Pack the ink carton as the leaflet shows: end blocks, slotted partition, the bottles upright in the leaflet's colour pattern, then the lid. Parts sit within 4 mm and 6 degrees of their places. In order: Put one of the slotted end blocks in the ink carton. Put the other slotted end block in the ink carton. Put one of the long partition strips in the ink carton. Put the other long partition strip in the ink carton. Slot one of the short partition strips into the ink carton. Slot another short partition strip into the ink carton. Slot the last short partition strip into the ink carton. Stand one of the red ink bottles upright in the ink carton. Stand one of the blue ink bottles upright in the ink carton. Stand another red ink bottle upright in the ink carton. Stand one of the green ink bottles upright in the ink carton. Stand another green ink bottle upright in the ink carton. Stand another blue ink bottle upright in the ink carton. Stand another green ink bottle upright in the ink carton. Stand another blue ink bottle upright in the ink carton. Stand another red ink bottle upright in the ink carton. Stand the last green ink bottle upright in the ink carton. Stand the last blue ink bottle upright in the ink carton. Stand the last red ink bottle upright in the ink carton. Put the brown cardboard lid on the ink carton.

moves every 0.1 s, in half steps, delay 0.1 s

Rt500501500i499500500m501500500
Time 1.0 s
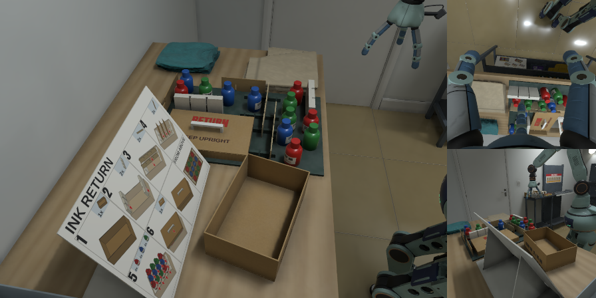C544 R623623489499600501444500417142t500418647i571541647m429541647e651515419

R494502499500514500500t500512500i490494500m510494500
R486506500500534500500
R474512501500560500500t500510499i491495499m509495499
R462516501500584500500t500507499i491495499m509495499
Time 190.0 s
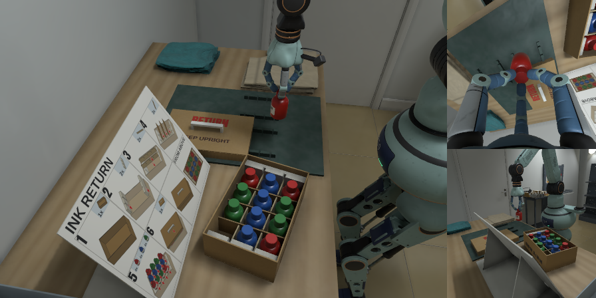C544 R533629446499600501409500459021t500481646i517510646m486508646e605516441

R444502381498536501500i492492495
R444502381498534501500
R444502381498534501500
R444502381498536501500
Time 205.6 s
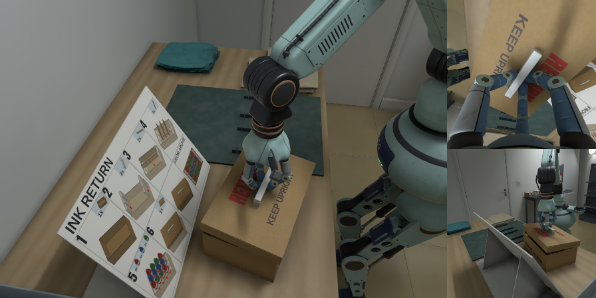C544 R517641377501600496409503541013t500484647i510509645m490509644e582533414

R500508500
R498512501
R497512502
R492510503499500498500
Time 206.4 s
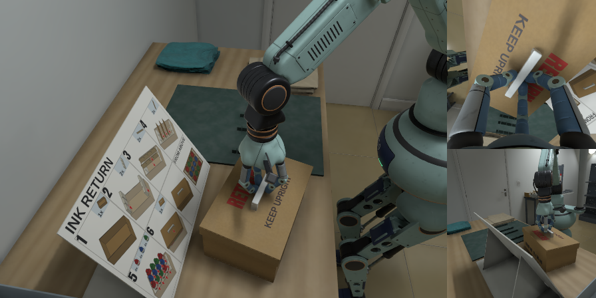C544 R516645378505600495409507540013t500484647i510509645m490509644e578537413

R498506501498500497500
R498502501
hold
hold
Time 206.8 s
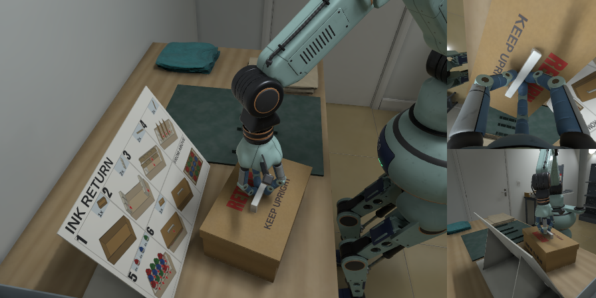C544 R515647378507600494409509540013t500484647i510509645m490509644e577538414

R500510500498500497500
R500518500498500494500
R499520498
R499514498499500498500i496494497
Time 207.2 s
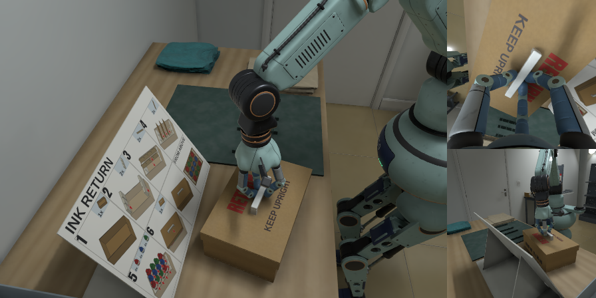C544 R515650378510599493409512540013t500484647i510509645m490509644e575540413

R500508500t500505497i500496498m501497498
Rt500497499i507501501m493501501
Rt500492500i512504502m489504502
Rt500492501i512504503m488504503
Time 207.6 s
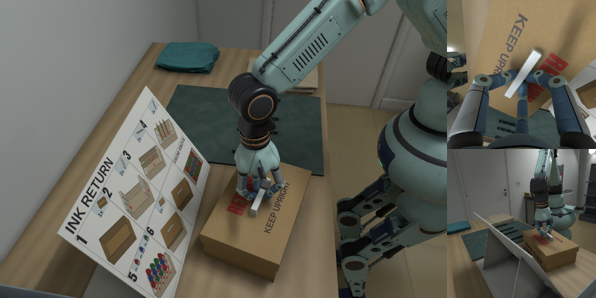C544 R515651378510599492409513540021t500480646i515510645m485510645e575540413

Rt500493501i509503502m491503502
Rt500497500i504501501m496501501
Ri501500500m499500500
Rt500501500
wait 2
R500482500t500492500i506504500m494504500
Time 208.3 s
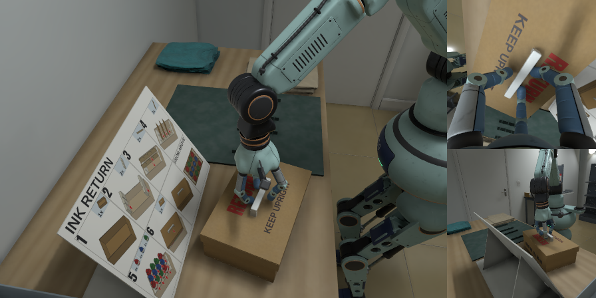C544 R515651378510599492409513540035t500475647i522512647m478513647e575540413

R498460501t500492500
R508434504
R517416508
R532410515
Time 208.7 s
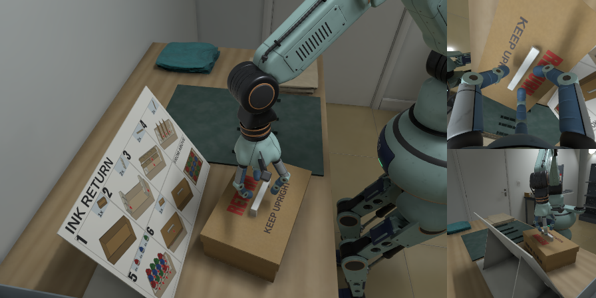C544 R516640378510599492409512540049t500467647i528516647m472516647e580534416

R541414518
R538432518
R528452513
R516472509
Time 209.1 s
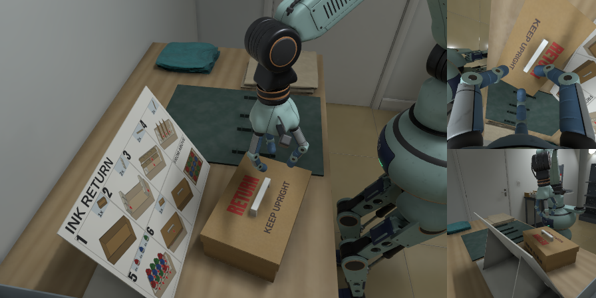C544 R524624382510599492409512540050t500467647i528516647m472516647e591525420

R508486504
hold
hold
hold
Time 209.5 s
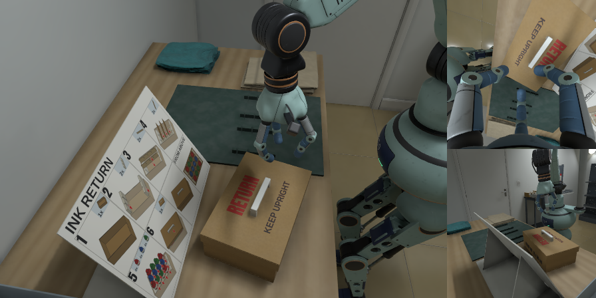C544 R526621383510599492409512540050t500467647i528516647m472516647e592524421

hold
hold
hold
hold
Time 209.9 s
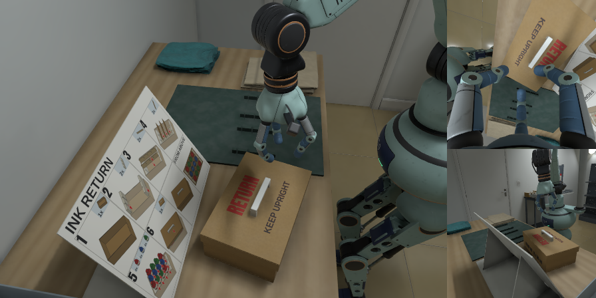C544 R526621382510599492409513540050t500467647i528516647m472516647e592524421

hold
hold
hold
hold
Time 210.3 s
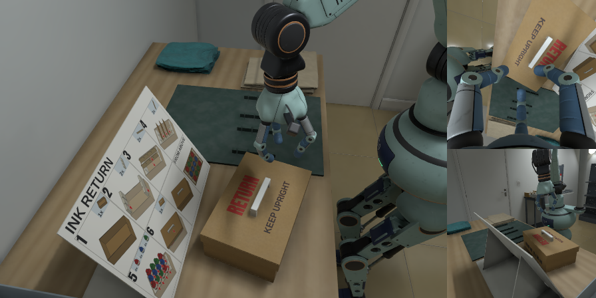C544 R526621382510599492409513540050t500467647i528516647m472516647e592524421

done
